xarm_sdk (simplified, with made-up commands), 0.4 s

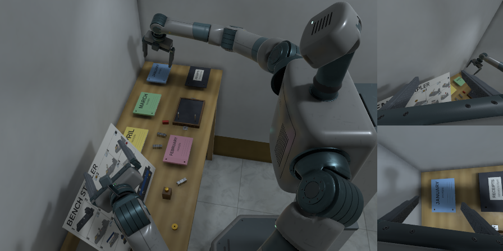R 559 -780 137, 12 -26 -96, -92 34 -21, 128. L 634 31 386, 46 -84 -30, -72 -55 43, 128. Base. Camera 369 611 1203, 2 -66 -75, -100 -2 -1
right.set_servo_cartesian([559.4, -780.4, 137.2, -167.9, -11.7, -112.5])
right.set_gripper_position(850)
left.set_servo_cartesian([634.1, 30.8, 385.7, 124.4, -58.4, -1.3])
left.set_gripper_position(850)
base.move(0.0, 0.0, 0.0)

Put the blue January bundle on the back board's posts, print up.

right.set_servo_cartesian([565.6, -802.8, 91.2, -180.3, -23.0, -99.7])
left.set_servo_cartesian([634.6, 30.8, 385.5, 124.3, -58.5, -1.3])
base.move(0.2, 0.1, 0.0)
